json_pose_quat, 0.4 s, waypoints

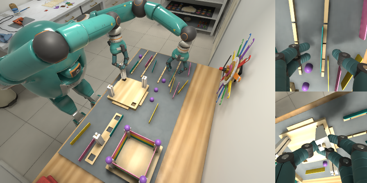R 387 154 130, 16 -9 -98, 23 97 -5, 3, tips 0 -12 144, 12 20 146, -12 -3 144. L 629 344 61, -9 -1 -100, 99 6 -9, 42, tips 0 30 146, 12 -30 146, -12 -29 146. Camera 774 -295 651, -34 51 -79, 85 52 -3
{"right": {"position": [0.387, 0.154, 0.130], "rotation": [0.087, 0.111, 0.989, -0.037], "gripper": 0.003, "thumb": [0.000, -0.012, 0.144], "index": [0.012, 0.020, 0.146], "middle": [-0.012, -0.003, 0.144]}, "left": {"position": [0.629, 0.344, 0.061], "rotation": [0.027, -0.684, -0.728, 0.034], "gripper": 0.042, "thumb": [0.000, 0.030, 0.146], "index": [0.012, -0.030, 0.146], "middle": [-0.012, -0.029, 0.146]}}

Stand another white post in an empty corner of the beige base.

{"right": {"position": [0.387, 0.151, 0.120], "rotation": [0.089, 0.131, 0.987, -0.029], "gripper": 0.000, "thumb": [0.000, 0.003, 0.137], "index": [0.012, -0.002, 0.138], "middle": [-0.012, 0.000, 0.145]}, "left": {"position": [0.629, 0.345, 0.061], "rotation": [0.027, -0.682, -0.730, 0.034], "thumb": [0.000, 0.031, 0.146], "index": [0.012, -0.029, 0.147], "middle": [-0.012, -0.028, 0.147]}}
